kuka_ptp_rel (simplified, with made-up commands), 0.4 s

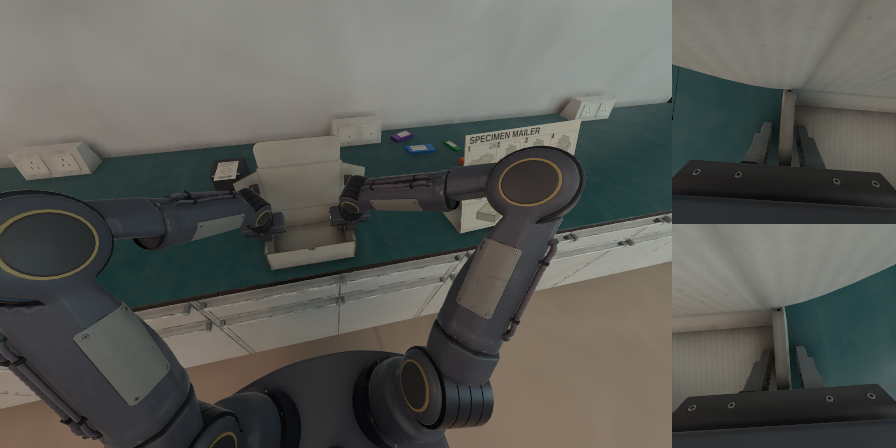R joints 8 30 29 106 -60 45 55, 519 -142 20, 39 1 -92, 0 -100 -1, 30. L joints -23 31 -4 103 -43 35 48, 525 96 24, 41 -1 -91, -2 -100 0, 30. Torso joints 411. Base. Camera 46 -16 573, 65 -13 -75, -20 -98 0

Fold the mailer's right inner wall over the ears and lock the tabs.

R: PTP_REL {A1 0.35, A2 -1.58, A3 1.38, A4 -0.76, A5 2.67, A6 1.74, A7 -2.46}
L: PTP_REL {A1 -0.18, A2 0.52, A3 -0.50, A4 0.47, A5 -0.59, A6 -0.98, A7 0.77}
